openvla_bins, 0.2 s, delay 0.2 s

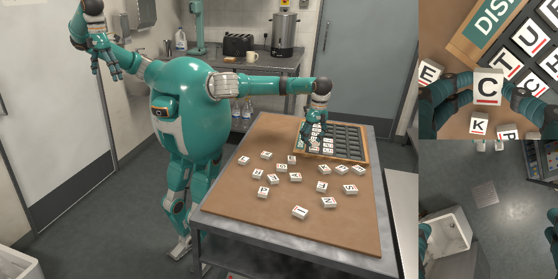R -386 -245 1105, 3 88 47, 78 27 -56, 126, tips 0 -75 146, 12 74 147, -12 74 147. L 430 5 1231, 1 89 46, 96 -14 25, 28, tips 0 22 145, 12 -23 147, -12 -23 146. Base. Camera 679, -2 -88 -47

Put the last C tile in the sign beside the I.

128 128 128 128 128 128 255 128 128 128 128 128 128 128 128 128 158 113 157 126 76 101 26 128 128 128 128 128 128 128 128 128 128 128 128
